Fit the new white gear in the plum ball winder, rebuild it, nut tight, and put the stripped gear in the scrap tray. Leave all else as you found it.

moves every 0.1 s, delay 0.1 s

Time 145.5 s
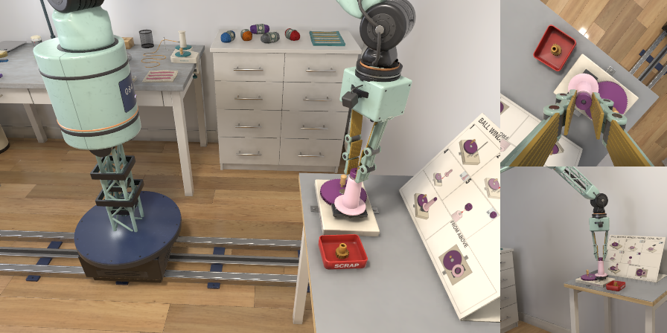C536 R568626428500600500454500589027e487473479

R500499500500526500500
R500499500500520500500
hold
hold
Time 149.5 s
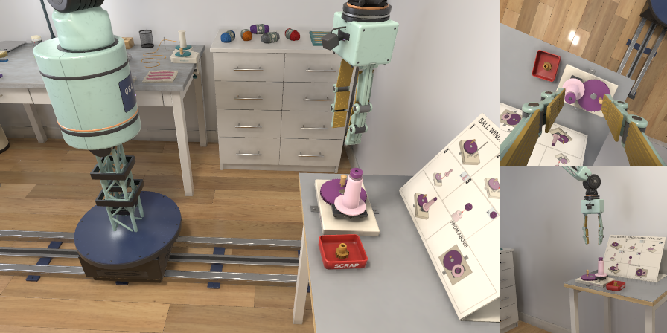C536 R559600434500600500478500598070e476450487

done
